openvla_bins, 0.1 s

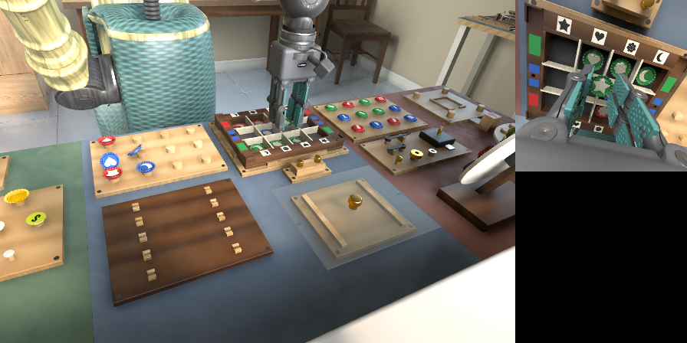R 59 -116 680, -8 79 61, -91 20 -37, 30. Camera 381, 7 -79 -61

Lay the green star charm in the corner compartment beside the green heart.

142 129 131 128 128 128 55
